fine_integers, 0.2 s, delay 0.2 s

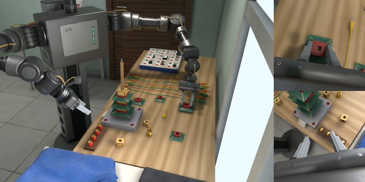R 499 -186 157, 9 62 -78, 99 -14 0, 57. L 629 349 33, 37 -50 -78, -81 -59 0, 39. Base. Camera 1326 -550 762, -68 53 -51, 62 79 1
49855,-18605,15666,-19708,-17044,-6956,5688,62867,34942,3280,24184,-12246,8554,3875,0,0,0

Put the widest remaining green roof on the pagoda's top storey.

49817,-18629,15689,-19706,-17045,-6964,5688,62395,33350,10445,24072,-12283,8512,2878,3,0,-2
